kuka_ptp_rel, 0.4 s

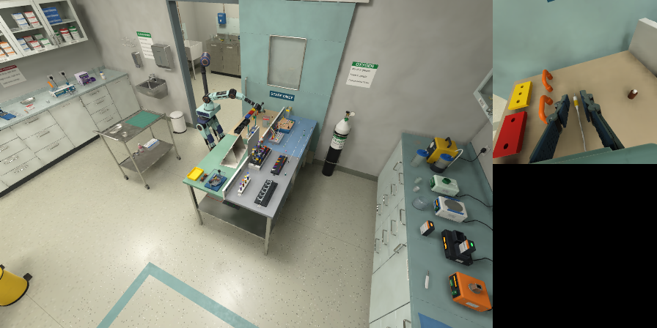R joints -5 68 24 63 38 44 76, 642 401 916, 2 76 -65, 100 -2 0, 28. Torso joints 400. Base. Camera 1591 -2089 2427, -32 65 -69, 90 43 -2

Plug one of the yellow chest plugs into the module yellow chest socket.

PTP_REL {A1 -0.49, A2 2.99, A3 0.40, A4 -0.82, A5 0.37, A6 -1.71, A7 -1.73}
GRIP(17.9)
